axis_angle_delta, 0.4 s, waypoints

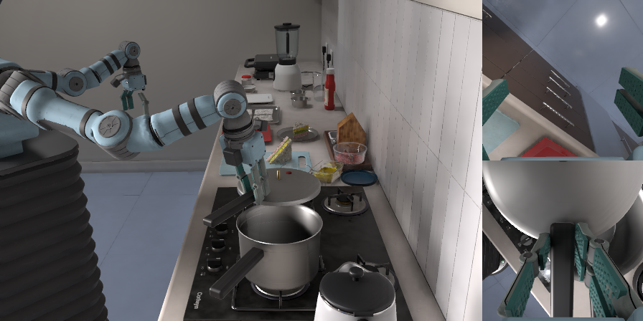R 356 -639 233, 28 5 -96, 19 -98 0, 30. L 552 211 201, 0 0 -100, 0 100 0, 120. Camera -301 -1368 702, 60 70 -38, 75 -66 -4

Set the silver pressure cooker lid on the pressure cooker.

right position: -4.8 -3.9 -1.1; rotation: 0.10 0.05 -0.99 1.8; gripper: 0.0
left position: 0.0 0.1 0.0; rotation: 0.04 -1.00 0.05 0.1
